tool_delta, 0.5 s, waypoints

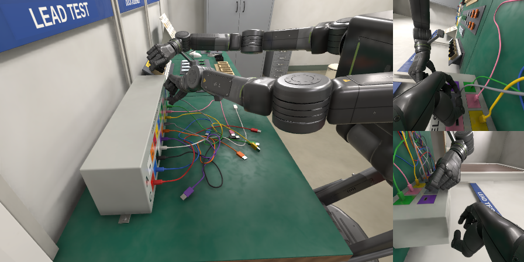R -195 258 814, -79 52 -32, 13 -37 -92, 6, tips 17 31 106, 18 62 108, 6 43 74, -10 40 66, -21 39 59. L -113 346 720, -67 74 11, 7 21 -98, 3, tips 17 -35 106, 19 -62 108, 7 -45 63, -10 -43 56, -22 -42 51. Base. Camera 431, -1 56 83, 100 2 0

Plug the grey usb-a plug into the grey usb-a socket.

R500500500500500500499t500499500i500500500m500500500r500500500l500500500 L495501502499497500497t504473480i507532475m500500500r500500500l500501500 B500500500
